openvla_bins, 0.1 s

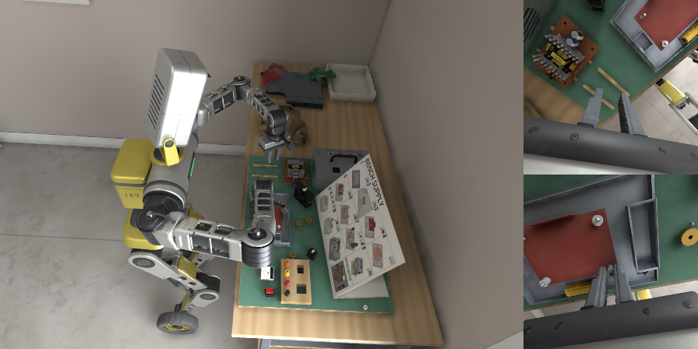R -5 182 1315, -5 64 76, -3 76 -65, 12. L 43 -65 1397, -5 64 76, -88 33 -34, 25. Base. Camera 1988, 5 -64 -76

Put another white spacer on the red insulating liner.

128 129 129 128 128 128 0 128 128 128 128 128 128 58 128 128 128
